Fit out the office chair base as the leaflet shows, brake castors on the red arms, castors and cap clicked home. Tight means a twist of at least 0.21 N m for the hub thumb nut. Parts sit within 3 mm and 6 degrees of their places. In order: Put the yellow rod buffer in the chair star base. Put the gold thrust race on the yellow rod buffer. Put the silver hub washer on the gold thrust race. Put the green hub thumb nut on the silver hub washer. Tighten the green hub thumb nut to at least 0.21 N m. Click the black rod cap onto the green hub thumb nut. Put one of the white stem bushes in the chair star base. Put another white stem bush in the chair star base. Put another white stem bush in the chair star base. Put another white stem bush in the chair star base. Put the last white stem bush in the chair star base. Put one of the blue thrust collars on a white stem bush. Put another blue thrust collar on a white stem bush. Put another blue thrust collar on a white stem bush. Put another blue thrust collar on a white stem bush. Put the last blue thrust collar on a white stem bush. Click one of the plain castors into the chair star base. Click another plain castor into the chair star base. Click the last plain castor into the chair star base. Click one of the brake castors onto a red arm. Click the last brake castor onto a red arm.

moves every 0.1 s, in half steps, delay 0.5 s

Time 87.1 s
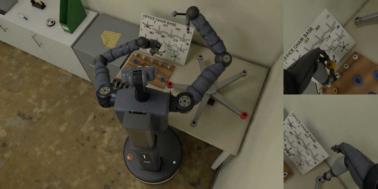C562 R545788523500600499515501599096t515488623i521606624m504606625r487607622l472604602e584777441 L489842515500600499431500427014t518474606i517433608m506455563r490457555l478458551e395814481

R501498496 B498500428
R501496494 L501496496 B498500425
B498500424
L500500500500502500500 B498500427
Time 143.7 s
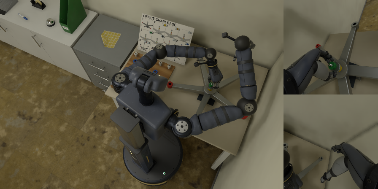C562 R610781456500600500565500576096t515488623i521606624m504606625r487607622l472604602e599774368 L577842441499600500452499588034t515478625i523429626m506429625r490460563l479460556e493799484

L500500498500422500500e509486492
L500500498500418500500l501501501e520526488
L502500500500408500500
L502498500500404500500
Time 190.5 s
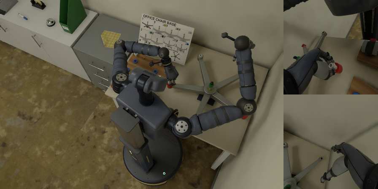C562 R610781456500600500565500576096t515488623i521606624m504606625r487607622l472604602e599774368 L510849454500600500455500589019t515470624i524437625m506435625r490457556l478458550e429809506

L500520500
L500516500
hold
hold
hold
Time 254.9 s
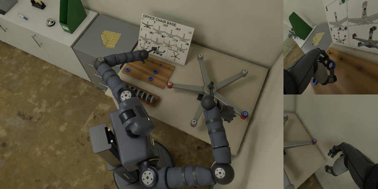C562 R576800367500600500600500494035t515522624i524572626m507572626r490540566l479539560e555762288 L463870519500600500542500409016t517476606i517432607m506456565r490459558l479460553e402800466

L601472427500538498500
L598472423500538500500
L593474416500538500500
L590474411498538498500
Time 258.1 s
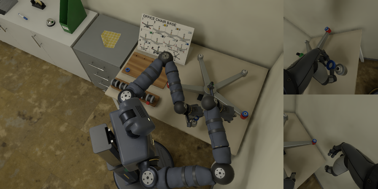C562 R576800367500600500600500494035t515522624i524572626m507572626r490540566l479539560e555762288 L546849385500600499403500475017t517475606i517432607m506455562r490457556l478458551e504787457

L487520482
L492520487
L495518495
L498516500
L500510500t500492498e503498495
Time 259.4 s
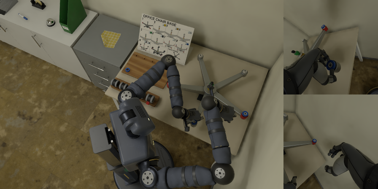C562 R576800367500600500600500494035t515522624i524572626m507572626r490540566l479539560e555762288 L544856381500600500403500475017t517476607i517432607m506455562r490457556l478458551e507791454

Lt500502500i500499500
Lt500503500i500497500
Lt499504500i500497499
Lt498506500i499493500m500501503r500501502l500501501
Lt499504500m500501506r500504504l501502505
Li499496500r500501505l500501504
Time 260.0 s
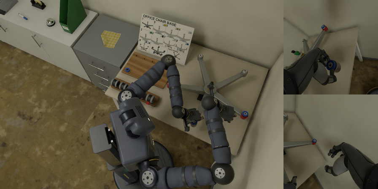C562 R576800367500600500600500494035t515522624i524572626m507572626r490540566l479539560e555762288 L544855381500600499403500475019t517477607i517431608m506455562r490457556l478458551e507791454

Lm500500506r500501503l501502504
Lm500500506r500499505l501501504
Lm500501505l501501504
hold
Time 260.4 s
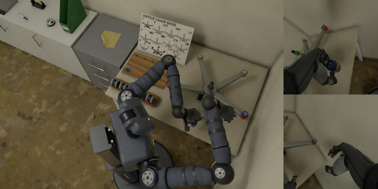C562 R576800367500600500600500494035t515522624i524572626m507572626r490540566l479539560e555762288 L544856381500600499403500475027t515482607i517424607m506456565r490458557l478460552e507791454

L500492500r500500502
L500480500m500500501l500500501
L506464509r500501501
L519448527r500501501
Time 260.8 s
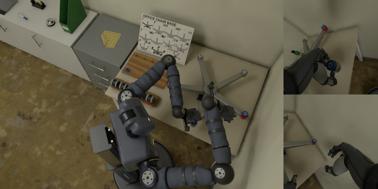C562 R576800367500600500600500494035t515522624i524572626m507572626r490540566l479539560e555762288 L544856381500600499403500475028t516483607i516423607m506456573r490459563l479461558e507791454

L532444555
L544450588e430476553
L542460610e415482558
L530464621
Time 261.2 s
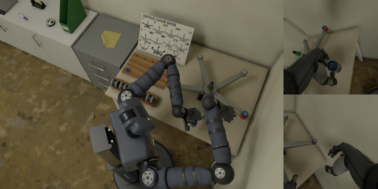C562 R576800367500600500600500494035t515522624i524572626m507572626r490540566l479539560e555762288 L544852382500600499403500475028t516483607i516423607m506457574r490459565l479461560e506789455

L508466625
L490468624
L467472622
L448476615e372512533
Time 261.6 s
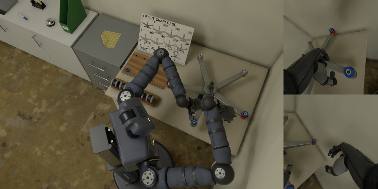C562 R576800367500600500600500494035t515522624i524572626m507572626r490540566l479539560e555761288 L552841398500600500403500475028t516483607i516423607m506457574r490460566l479461560e493783465

L437484601
L432490583
L442498559
L458504536
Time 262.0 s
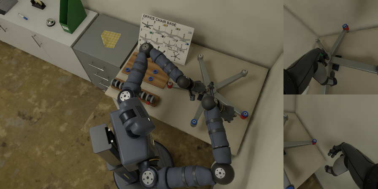C562 R576800367500600500600500494035t515522624i524572626m507572626r490540566l479539560e555762288 L551835425500600499403500475028t516483607i516423607m506457574r490460566l479461560e469786476

L477506516
L493504505
hold
hold
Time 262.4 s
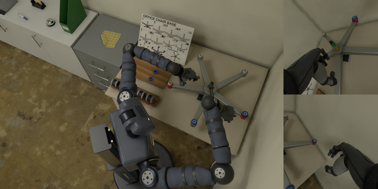C562 R576800367500600500600500494035t515522624i524572626m507572626r490540566l479539560e555762288 L538832443501600499403501475028t516483607i516423607m506457574r490460566l479461560e444790480

hold
B500500502
B500500507
B500500515
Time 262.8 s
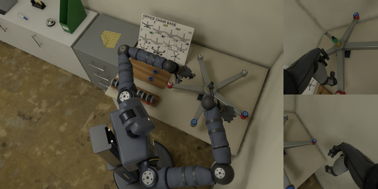C562 R576800367500600500600500494035t515522624i524572626m507572626r490540566l479539560e555762288 L535833445500600499403500476028t516483607i516423607m506457574r490460566l479461560e440792480

B500500524
L496500503 B500500532
R498498502 B500500539
B500500546
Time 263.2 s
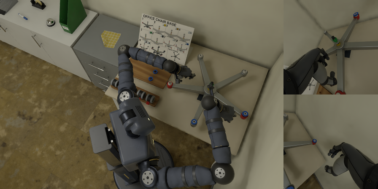C562 R576800369500600500600500496035t515522624i524572626m507572626r490540566l479539560e555762289 L534833446500600500403500474028t516483607i516423607m506457574r490460566l479461560e439792480

B500500552
R498500500 B500500558
L498500500 B501500564
R498500502 B501500570
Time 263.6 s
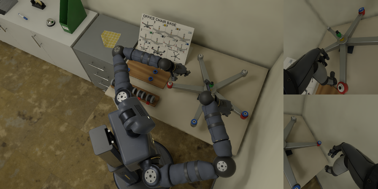C562 R573800379500600500600500504035t515522624i524572626m507572626r490540566l479539560e559762299 L524833453500600500406500466028t516483607i516423607m506457574r490460566l479461560e427792478

B501500575
B500500578
L498498500 B500500580
B500500582
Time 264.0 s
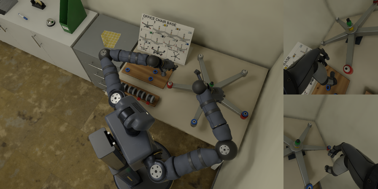C562 R564800400500600500598500521035t515522624i524572626m507572626r490540566l479539560e564762318 L503833465500600500413500451028t516483607i516423607m506457574r490460566l479461560e403792473

B501500584
L500500500500498502500 B501500585
B501499586
B501499585
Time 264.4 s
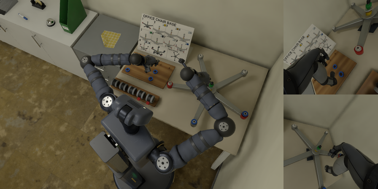C562 R546800425500600500591500542035t515522624i524572626m507572626r490540566l479539560e565762346 L473833474500600500426500432028t516483607i516423607m506457574r490460566l479461560e373792459

B501499583
B501499581
B501499578
B501499573
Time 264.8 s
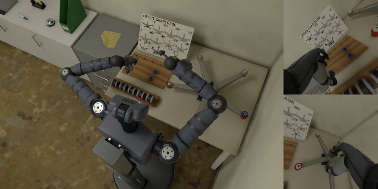C562 R522800448500600500577500564035t515522624i524572626m507572626r490540566l479539560e559762375 L438833477500600500446499416028t516483607i516423607m506457574r490460566l479461560e346792437

B500499569
B500499564
B501499558
B501499551
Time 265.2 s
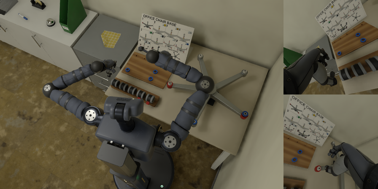C562 R493800462500600500560500580035t515522624i524572626m507572626r490540566l479539560e547762401 L404833470500600500468500405028t516483607i516423607m506457574r490460566l479461560e325792410

L504500501 B501499546
R504500499 B501499539
B501499531
B500499523
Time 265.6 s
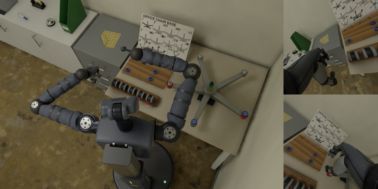C562 R468800469500600500543500590035t515522624i524572626m507572626r490540566l479539560e533762419 L380833460500600500487500401028t516483607i516423607m506457574r490460566l479461560e313792386

L502500502500502500500 B500499515
R502500500
hold
hold
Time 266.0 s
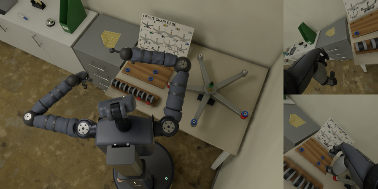C562 R453800470500600500532500595035t515522624i524572626m507572626r490540566l479539560e523762428 L366833451500600500498500400028t516483607i516423607m506457574r490460566l479461560e308791370

hold
hold
B500500500
Rt500497501i499503501m499497498
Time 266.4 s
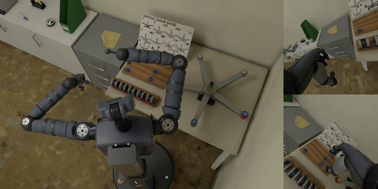C562 R449800471500600500530500595035t515522624i524572626m507572626r490540566l479539560e521762430 L363833449500600500500500400028t516483607i516423607m506457574r490460566l479461560e307792366

Rt500488502i498514502m499485489
Rt500477501i496525501m499473471
Rt500472498i493528497m500477459
Rt500477497i494520496m501487463
Ri495509497m501499480
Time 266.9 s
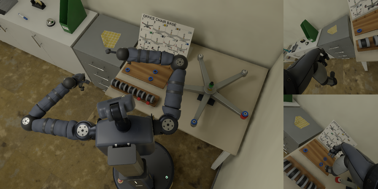C562 R449800471500600500530500595035t515522624i524572626m507572626r490540566l479539560e521762430 L363833449500600500500500400028t516483607i516423607m506457574r490460566l479461560e307791366

Rm500499491
Rm500500496
R500500500t500502501i500498501
R497508505t500510501i500489501 L500490500
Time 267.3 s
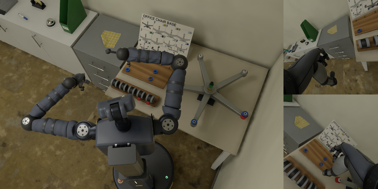C562 R450800471500600500530500595060t515497625i518599626m506544589r490540566l479539560e521762430 L363833449500600500500500400028t516483607i516423607m506457574r490460566l479461560e307791366

R492520514t500511501 L500478500
R487544527t500513501i500488500 L500470500
R478566538i500488489 L500472500
R472588550i500486484 L500482500
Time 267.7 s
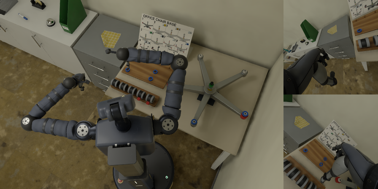C562 R450800471500600500530500595071t515488623i515606624m506544575r490540566l479539560e521762430 L363833449500600500500500400028t516483607i516423607m506457574r490460566l479461560e307791366

R469604554t500501497i501489484
R467612557t500504493i500497492 L500498500
R467614557t501509486i501497497
R469614556t500511483
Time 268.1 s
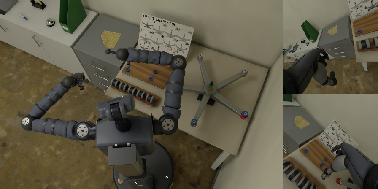C562 R447807475500600500530500595051t515502627i515592625m506544574r490540566l479539560e518766433 L363828449500600500500500400028t516483607i516423607m506457574r490460566l479461560e308791367

R469614556t500509490i500500499
R469614554502498502500t499502502i500495499m500500499r500500499l500500499
R469612552t501502498i500499500m500499500r500500501l501500500
R472604548t500502498i500497500r500500499l500500499
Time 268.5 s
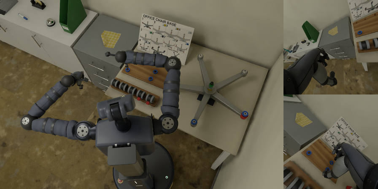C562 R440832488500600499530500595037t516509619i516578608m506544574r490540566l479539560e509778438 L363827449500600500500500400028t516483607i516423607m506457574r490460566l479461560e308790367

R477592543t500498497i500502501m500500501r500500501l500500501
R483568529t499498500i500499500l500501500e462552493
R491544518t500502500i501496499m500500498r500500499l500500499e477546494
R496520509t500501499i500501500m500500499r500500501l501500500e491530496
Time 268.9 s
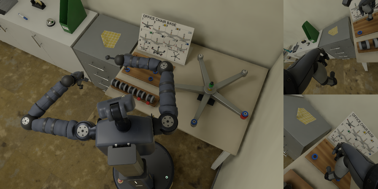C562 R434853498500600500529500596028t515516611i516575607m506544574r490540565l479539559e498793440 L363827449500600500500500400028t516483607i516423607m506457574r490460566l479461560e308790367

Rt500503499i500498499m500500499r500500499l500500499
Rt500500499i499504501m500500501r500500501l500500501
R502500500500500500500t501500499
hold
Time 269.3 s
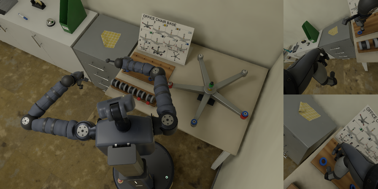C562 R430871506500600500529500596027t515516608i517573607m506543574r490540566l479539559e489804439 L363827449500600500500500400028t516483607i516423607m506457574r490460566l479461560e308790367

R502510500
R502520502e496520499
R502538502e499542492
R502550500e498556488
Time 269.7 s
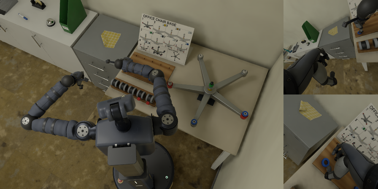C562 R429872506500600500529500596025t515518607i516574607m506543574r490540566l478539559e489806439 L363827449500600500500500400028t516483607i516423607m506457574r490460566l479461560e308790367

R502546500e496546489
R500532500
R500516500
R500506498
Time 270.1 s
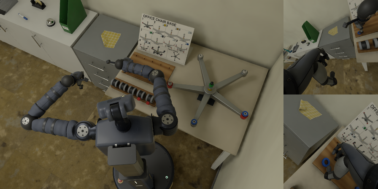C562 R430876507500600500529500596027t516518607i516576608m506543574r490540566l478539560e489810438 L363827449500600500500500400028t516483607i516423607m506457574r490460566l479461560e308790367

hold
Ri500499500
Rt500503500i500497500
Rt501511500i501489501
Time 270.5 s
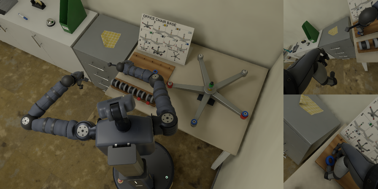C562 R430883507500600500529500596027t516518607i516576608m506543574r490540566l478539560e488817437 L363827449500600500500500400028t516483607i516423607m506457574r490460566l479461560e308790367

Rt501512500i501488501
Ri501490501
Rt499497499i500499499
Rt499500498i501495497m500500498r500500498l501500498
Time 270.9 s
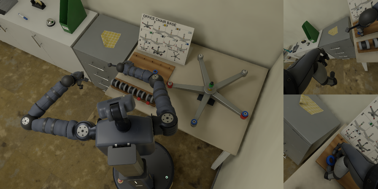C562 R430883507500600500529500596026t516518607i516576607m506543574r490540566l478539560e488817437 L363827449500600500500500400028t516483607i516423607m506457574r490460566l479461560e308790367

Rt500504497i502492495m500500497r500500497l501500497
Rt501508497m500500497
Rt501510497i502489497m500500497r500500497l501500497
R500494500m500500497r500500497
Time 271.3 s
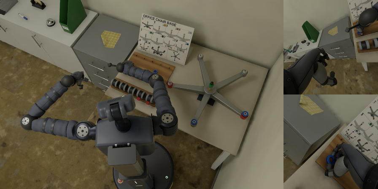C562 R430883507500600501529500596017t517524608i517569609m506543574r490540566l478539560e488817437 L363827449500600500500500400028t516483607i516423607m506457574r490460566l479461560e308790367

R500484500m500500497l501500498
R511470502i501489495m500500497r500500497l500500498
R529458501
R557450502500502500500m500500497r500501497l500500498
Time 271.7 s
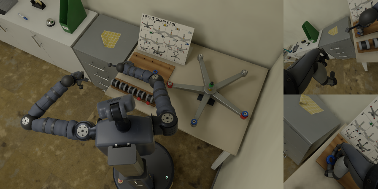C562 R430884506500600500529500596017t517524606i518568607m506543571r490540563l479539557e488817437 L363827449500600500500500400028t516483607i516423607m506457574r490460566l479461560e308790367

R586450503500504500500
R607452505500506500500i502489495m500500497r500501498l500501498
R617456505
R619460505498504500500
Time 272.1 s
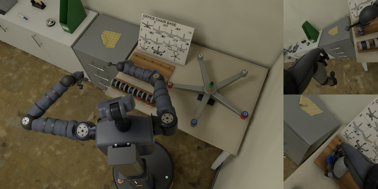C562 R433878507500600500529500596017t518524607i517568608m506543567r490540560l479539554e492814438 L363827449500600500500500400028t516483607i516423607m506457574r490460566l479461560e308790367

R620462503498504500500m500501499r499501499l500501499
R620466503500504500500
R621468505500504500500
R621470505498506498500m500501500r500502499l500501499
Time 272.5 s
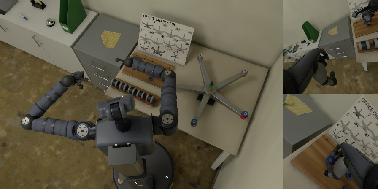C562 R453868507500600501532499595016t518524607i517568608m506543564r490541557l479540552e513807439 L363827449500600500500500400028t516483607i516423607m506457574r490460566l479461560e308790367

R623470504498506498500
R623472504500504500500
R623474504500504500500
R623476504500504500500
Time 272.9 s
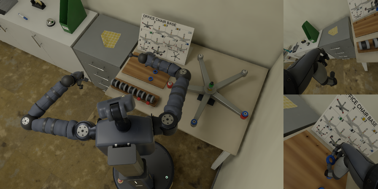C562 R479860508499600501535500594017t518524607i517568608m506544563r490541557l478541551e534803434 L363827449500600500500500400028t516483607i516423607m506457574r490460566l479461560e308790367

R623476504500506500500
R625476504
R623478504500504500500
R625482504500504500500
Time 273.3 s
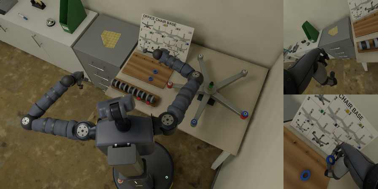C562 R508854509500600500539500592017t518524607i517568608m506545563r490543556l478542550e550799425 L363827449500600500500500400028t516483607i516423607m506457574r490460566l479461560e308790367

R625484504500506500500
R625486504
R623488504500504498500
R612496502500504498500
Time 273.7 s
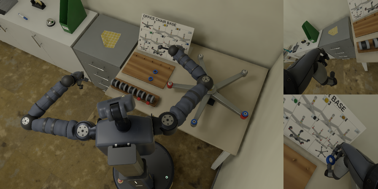C562 R531850509500600500541500591017t518524607i517568608m506545563r490543556l478542550e560797415 L363827449500600500500500400028t516483607i516423607m506457574r490460566l479461560e308790367

R596504503502504500500
R567510502502504500500
R541514501
R518510501
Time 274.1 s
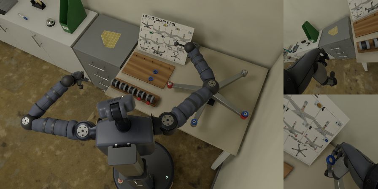C562 R558847510500600500544500590017t518524607i517568608m506545563r490543556l478542550e566797409 L363827449500600500500500400028t516483607i516423607m506457574r490460566l479461560e308790367

hold
hold
R491504497
R487510494
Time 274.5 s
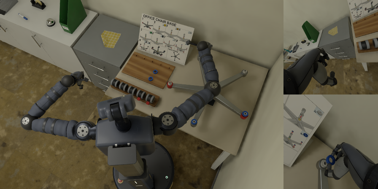C562 R573848510500600500546500589017t518524607i517568608m506545563r490543556l478542550e567798408 L364827449500600500500500400028t516483607i516423607m506457574r490460566l479461560e308790367

R481518493
R480520491
R485520495
R493518497
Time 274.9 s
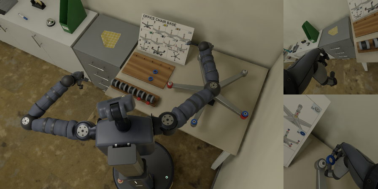C562 R574849510500600500546500589017t518524607i517568608m506545563r490543556l478542550e567798408 L363827449500600500500500400028t516483607i516423607m506457574r490460566l479461560e308790367

R498514500
R500512500
hold
hold
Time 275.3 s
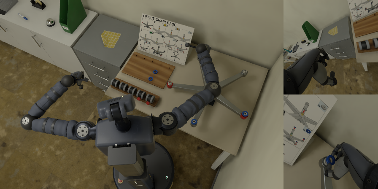C562 R570853509500600500546500589017t518524607i517568608m506545563r490543556l478542550e568800407 L363827449500600500500500400028t516483607i516423607m506457574r490460566l479461560e308790367

hold
Rt498509497i502489494
hold
Rt499507498i502491496
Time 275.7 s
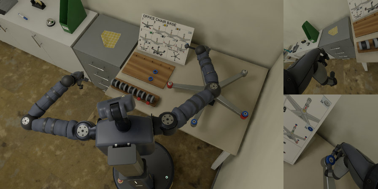C562 R570855509500600500546500589017t518524607i517568608m506545563r490543556l478542550e568800407 L363827449500600500500500400028t516483607i516423607m506457574r490460566l479461560e308790367

Rt500502499i500497499
Rt501499500i500500501
Rt500497500i499502500
Rt500496500i500503500
Rt500495500i500504499
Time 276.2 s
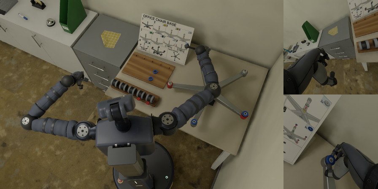C562 R570855509500600500546500589017t517524607i517568608m506545563r490543556l478542550e568800407 L363827449500600500500500400028t516483607i516423607m506457574r490460566l479461560e308790367

Rt499495500i499507500m500499505r500498504l500498504
Rt499497500i499505500m500500506l500499503
Rm500500506r500498507l501498506
Rm500500506r500500504l501499503
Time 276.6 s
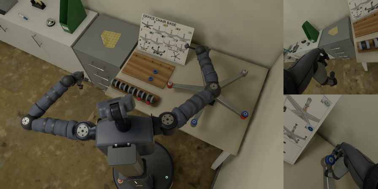C562 R570855509500600500546500589020t518522607i517570608m506545563r490543556l478542550e568800407 L363827449500600500500500400028t516483607i516423607m506457574r490460566l479461560e308790367

Rm500499505r500500504l500500502
Rm500499504r500500502l500500502
R500498500r500500502
R500486500r500500502
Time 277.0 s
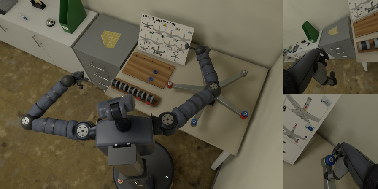C562 R570856509500600500546500589028t517517607i516576608m506545568r490541559l478540553e568800407 L363827449500600500500500400028t516483607i516423607m506457574r490460566l479461560e308790367

R496472499l501500502
R479460494500494500500r500499501
R453456486500488500500
R418472476500480500500
